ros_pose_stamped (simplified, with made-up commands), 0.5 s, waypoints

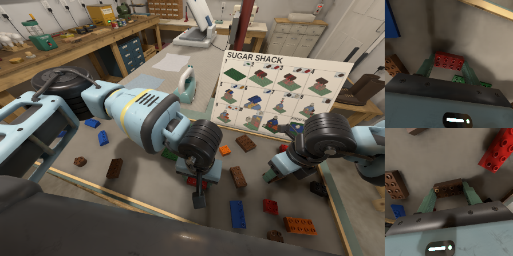R 393 -228 26, 0 0 -100, 48 -88 0, 63. L 330 22 25, 0 0 -100, 10 100 0, 63. Base. Head 10 49. Camera 185 13 442, 65 11 -75, 17 -99 0
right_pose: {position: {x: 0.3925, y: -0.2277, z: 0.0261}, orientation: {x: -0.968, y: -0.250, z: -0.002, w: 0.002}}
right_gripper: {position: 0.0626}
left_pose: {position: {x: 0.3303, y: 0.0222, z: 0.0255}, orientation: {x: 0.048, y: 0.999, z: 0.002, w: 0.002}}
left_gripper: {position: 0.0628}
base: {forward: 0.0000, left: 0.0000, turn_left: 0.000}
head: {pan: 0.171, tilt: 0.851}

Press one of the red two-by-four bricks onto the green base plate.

right_pose: {position: {x: 0.3942, y: -0.2254, z: 0.0421}, orientation: {x: -0.967, y: -0.254, z: -0.002, w: -0.001}}
right_gripper: {position: 0.0527}
left_pose: {position: {x: 0.3323, y: 0.0226, z: 0.0435}, orientation: {x: 0.048, y: 0.999, z: 0.001, w: 0.002}}
left_gripper: {position: 0.0531}
base: {forward: -0.0001, left: 0.0000, turn_left: 0.000}
